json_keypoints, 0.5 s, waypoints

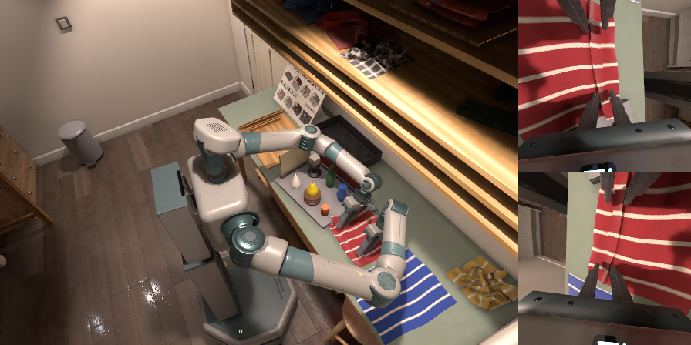R 536 -237 27, -45 -5 -89, 89 12 -45, 26. L 521 -88 28, -45 -6 -89, -88 -12 45, 26. Base. Camera 55 -753 1318, 13 65 -75, 94 -31 -11
{"right": {"points": [589.9, -230.8, 134.2, 516.0, -240.0, 37.4, 556.7, -234.6, 16.7]}, "left": {"points": [575.1, -80.6, 134.9, 500.7, -90.2, 38.4, 541.4, -84.9, 17.5]}, "base": [0.0, 0.0, 0.000]}

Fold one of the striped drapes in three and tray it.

{"right": {"points": [544.6, -236.3, 137.2, 507.4, -241.6, 20.9, 552.6, -235.5, 15.2]}, "left": {"points": [528.8, -87.8, 137.4, 492.1, -92.6, 20.9, 537.4, -86.5, 15.5]}, "base": [-0.1, -0.2, 0.000]}
